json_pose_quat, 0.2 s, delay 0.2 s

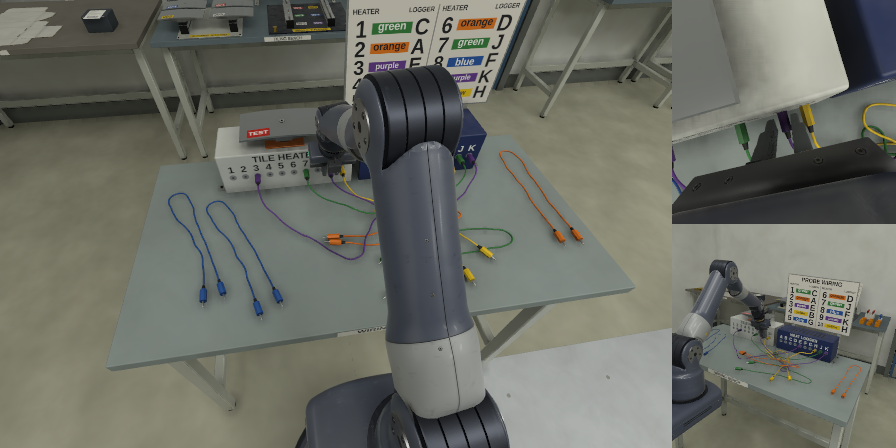R 678 68 67, 40 -1 -92, 0 -100 1, 21. Base. Head -9 50. Camera 17 161 648, 63 -11 -77, -15 -99 1
{"arm": {"position": [0.678, 0.068, 0.067], "rotation": [0.004, 0.979, 0.000, 0.205], "gripper": 0.021}, "base": [0.000, 0.000, 0.000], "head": [-0.151, 0.879]}

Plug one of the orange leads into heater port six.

{"arm": {"position": [0.674, 0.067, 0.080], "rotation": [0.000, 0.977, 0.006, 0.215]}}
